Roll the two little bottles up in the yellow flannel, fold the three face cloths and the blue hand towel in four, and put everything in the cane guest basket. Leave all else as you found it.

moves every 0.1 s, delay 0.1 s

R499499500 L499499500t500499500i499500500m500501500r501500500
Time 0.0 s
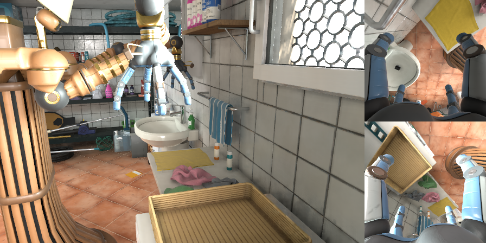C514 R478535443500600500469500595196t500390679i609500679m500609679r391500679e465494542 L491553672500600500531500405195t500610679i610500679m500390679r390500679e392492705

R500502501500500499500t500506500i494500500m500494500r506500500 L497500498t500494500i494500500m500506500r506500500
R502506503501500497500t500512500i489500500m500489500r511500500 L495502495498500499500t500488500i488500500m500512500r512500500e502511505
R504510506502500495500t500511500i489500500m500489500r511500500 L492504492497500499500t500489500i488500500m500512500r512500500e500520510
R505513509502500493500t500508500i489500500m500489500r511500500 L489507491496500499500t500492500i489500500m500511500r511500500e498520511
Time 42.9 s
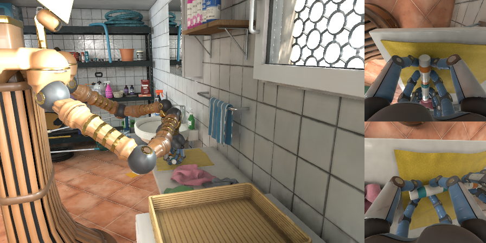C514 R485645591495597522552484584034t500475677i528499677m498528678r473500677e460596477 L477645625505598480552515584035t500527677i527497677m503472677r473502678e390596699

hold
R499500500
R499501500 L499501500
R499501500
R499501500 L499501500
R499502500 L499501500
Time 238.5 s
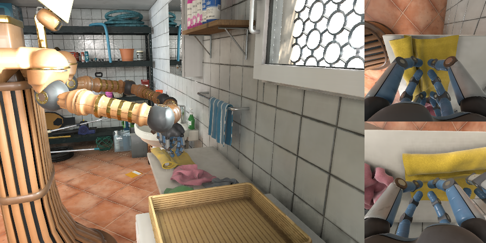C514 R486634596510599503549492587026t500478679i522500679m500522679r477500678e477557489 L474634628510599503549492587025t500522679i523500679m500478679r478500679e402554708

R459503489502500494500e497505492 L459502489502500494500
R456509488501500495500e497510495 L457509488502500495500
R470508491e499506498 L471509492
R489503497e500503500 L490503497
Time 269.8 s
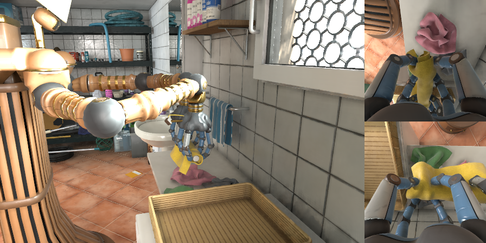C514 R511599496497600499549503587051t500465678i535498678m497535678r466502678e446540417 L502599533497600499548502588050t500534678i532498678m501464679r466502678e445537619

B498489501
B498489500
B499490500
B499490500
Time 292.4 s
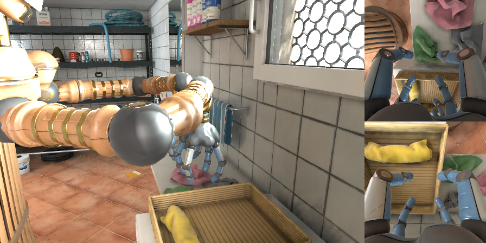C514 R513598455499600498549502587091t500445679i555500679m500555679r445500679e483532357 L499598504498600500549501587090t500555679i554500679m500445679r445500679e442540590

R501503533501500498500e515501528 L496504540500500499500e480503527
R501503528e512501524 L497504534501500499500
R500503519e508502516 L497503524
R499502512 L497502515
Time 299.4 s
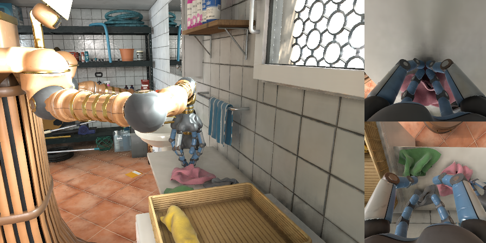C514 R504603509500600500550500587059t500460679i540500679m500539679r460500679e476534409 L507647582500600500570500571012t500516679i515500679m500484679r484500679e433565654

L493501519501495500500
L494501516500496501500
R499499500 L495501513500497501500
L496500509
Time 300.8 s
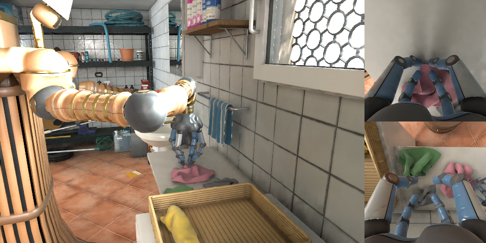C514 R504603509500600500550500587059t500460679i540500679m500539679r460500679e475534409 L504645591500600500565500576041t500529679i528500679m501468679r468501679e427565661

L500494498500502500500r503499500
L501496497
L502498496m500501500e506497494
L503499496
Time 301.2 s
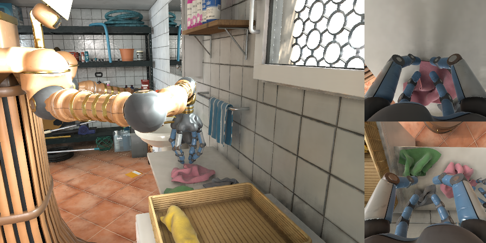C514 R504603509500600500550500587059t500460679i540500679m500539679r460500679e475534409 L505643590500600500567500575042t500530679i530500679m500469679r469500679e428563660

L502499497
hold
hold
hold
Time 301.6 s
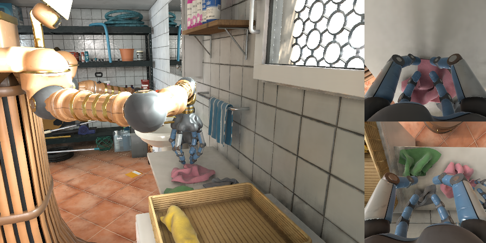C514 R504603509500600500550500587059t500460679i540500679m500539679r460500679e475534409 L506643589500600500567500575041t500530679i530500679m500469679r470500679e429563659

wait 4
L499500500500501500500
L499501498500503500500
L500502496500504500500
L500503496500505500500
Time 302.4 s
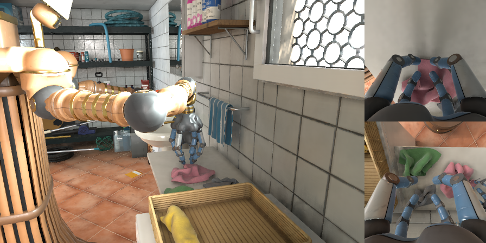C514 R504603509500600500550500587059t500460679i540500679m500539679r460500679e475534409 L506644588500600500569500573041t500530679i530500679m500469679r470500679e430563658

L500504497500505500500
L500505497500505499500
L500505498
L499504500500501500500
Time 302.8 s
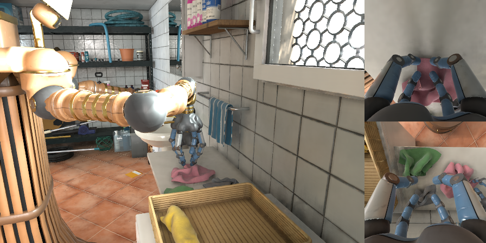C514 R504603509500600500550500587059t500460679i540500679m500539679r460500679e475534409 L506646586500600500574500567041t500530679i530500679m500469679r470500679e430564657

L499503500
L499502500
hold
hold
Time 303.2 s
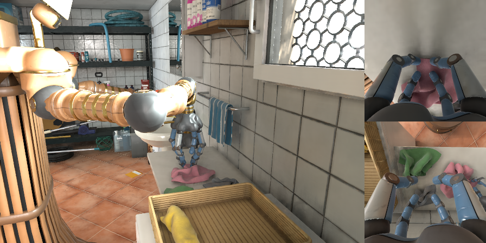C514 R504603509500600500550500587059t500460679i540500679m500539679r460500679e475534409 L507647586500600500574500567041t500530679i530500679m500470679r470500679e430565657

L499501501t500495500i494500500m500505500r505500500
L499502501
L498503501t500495500i494500500m500505500r505500500
Lt500495500i494500500m500505500r505500500
L498503501t500495500i494500500m500505500r505500500
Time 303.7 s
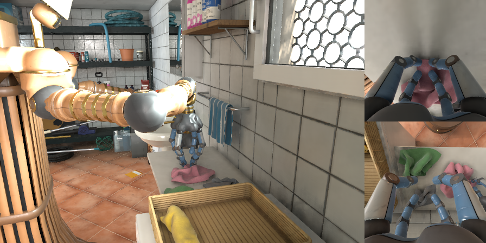C514 R504603509500600500550500587059t500460679i540500679m500539679r460500679e475534409 L507647586500600500574500567031t500525679i525500679m500474679r474500679e430565657

Lt500495500i494500500m500505500r505500500
Lt500495500i493500499m500505500r505500500
Lt500495500i493500499m500505500r505500500
Lt500495500i494500500m500505500r505500500
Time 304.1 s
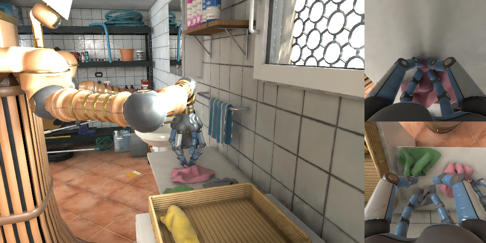C514 R504603509500600500550500587059t500460679i540500679m500539679r460500679e475534409 L507647586500600500574500567021t500520679i518500679m500479679r480500679e430565657

Lt500494500i494500500m500505500r505500500
Lt500494499i494501499m500505500r505500500
Lt500499499i493501499m500506500r506500500
L499503500i493501499m500507499r502500499
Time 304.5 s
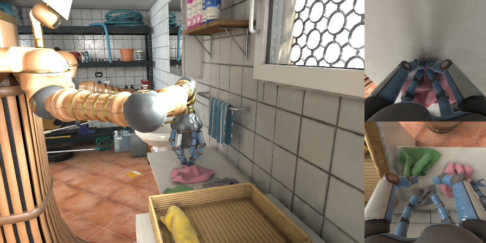C514 R504603509500600500550500587059t500460679i540500679m500539679r460500679e475534409 L507647586500600500574500567013t500516680i513499680m500483680r484500680e430565657

Lt500493497i492501496m500507496r507500496
L499503501t500485493i483501489m500516490r517500490
L499502501t500479489i475500482m500524483r526500483
Lt500479487i473501480m501525482r528501481
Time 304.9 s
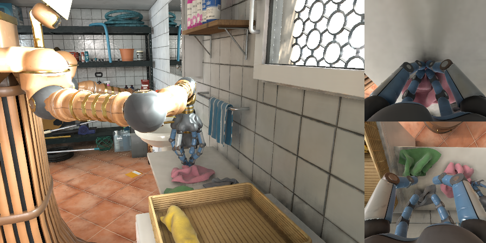C514 R504603509500600500550500587059t500460679i540500679m500539679r460500679e475534409 L507647586500600500574500567008t500515680i510499680m499487679r485499679e430565657

Lt500481488i474501482m500524484
Lr527502482
hold
Lm501522485
L498503500
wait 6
L498496498500499500500
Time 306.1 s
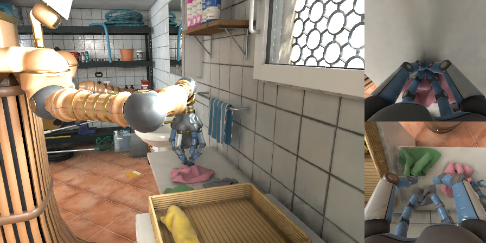C514 R504603509500600500550500587059t500460679i540500679m500539679r460500679e475534409 L507647586500600500574500567003t500512679i508500678m499490677r486498679e430565657

L497488496500498500500
L497478495500497500500
L497469494500495500500i476499483
L495463494500494500500e505484499
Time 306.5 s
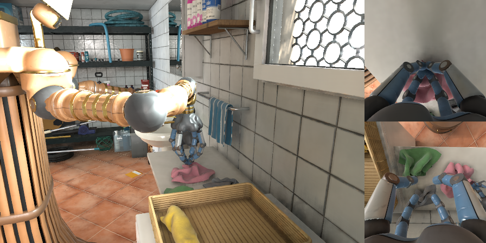C514 R504603509500600500550500587059t500460679i540500679m500539679r460500679e475534409 L506642585500600500572500569002t500512679i508501678m499491676r487497679e431563657

L494461495500494500500e504480501
L493460498500495500500e503479502
L492459500500496501500
L491459502500496501500
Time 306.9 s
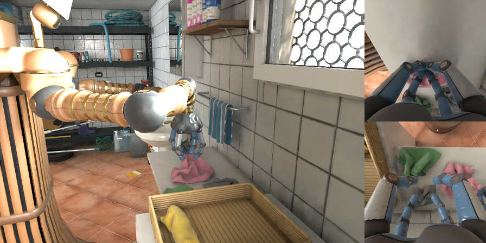C514 R504603509500600500550500587059t500460679i540500679m500539679r460500679e475534409 L504623582501600500565499576002t500512679i508501678m499491676r487497679e432552659

L491459503499495500500
L490459504499495500500e497480506
L490460506500496501500
L490460507500496501500
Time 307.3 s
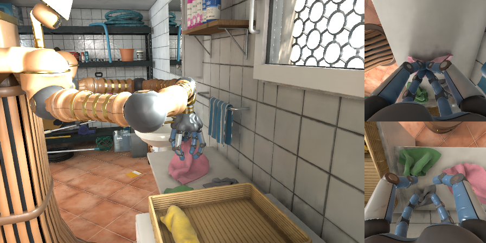C514 R504603509500600500550500587059t500460679i540500679m500539679r460500679e475534409 L500605584501600500559499580002t500512679i508501678m499491676r487497679e430543662

L490461507500496501500
L490461508500496501500e497479503
L490461510500497501500e494467505
L490461512500498500500e490460507
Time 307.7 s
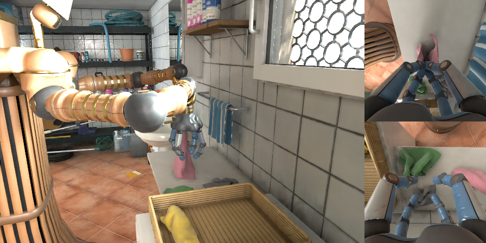C514 R504603509500600500550500587059t500460679i540500679m500539679r460500679e475534409 L496588587500600500554500584002t500512679i508501678m499491676r487497679e427533665

L489462513500498500500e489467507
L489463516500498501500e488473507
L490463517500498501500e484465507
L490467516500498500500e485467505
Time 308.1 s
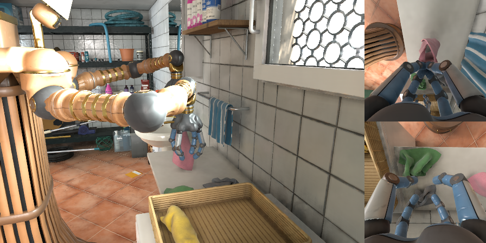C514 R504603509500600500550500587060t500460679i540500679m500539679r460500679e475534409 L492571593500600500552500585002t500512679i508501678m499491676r487497679e421517669

L491473513500498500500e489481504
L493481511e494493503
L496487507e497496501
L498493504
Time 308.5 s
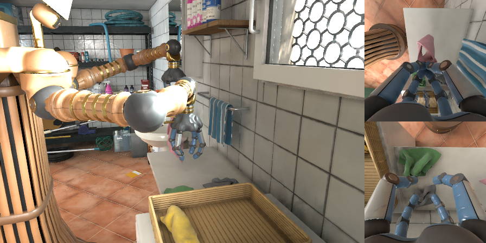C514 R504603509500600500550500587060t500460679i540500679m500539679r460500679e475534409 L489561598501600500550500587002t500512679i508501678m499491676r487497679e416510671

hold
hold
L498500500
hold
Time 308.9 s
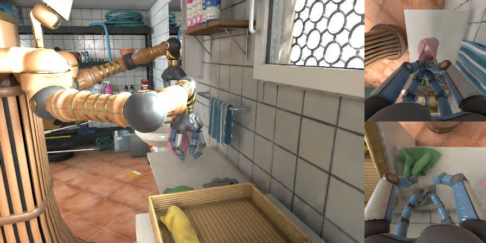C514 R504603509500600500550500587060t500460679i540500679m500539679r460500679e475534409 L489560599500600500550500587002t500512679i508501678m499491676r487497679e416510671

hold
hold
hold
hold
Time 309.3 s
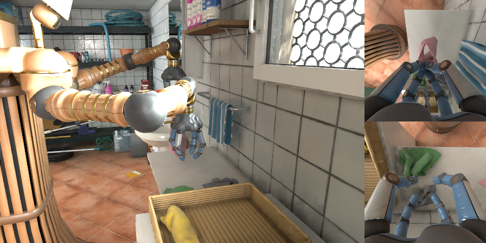C514 R504603509500600500550500587060t500460679i540500679m500539679r460500679e475534409 L489560599500600500550500587002t500512679i508501678m499491676r487497679e416510671

hold
hold
hold
hold
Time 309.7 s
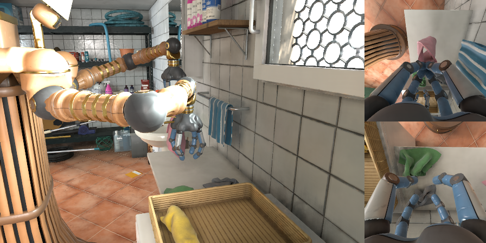C514 R504603509500600500550500587060t500460679i540500679m500539679r460500679e475534409 L489560599500600500550500587002t500512679i508501678m499491676r487497679e416510671

hold
hold
hold
hold
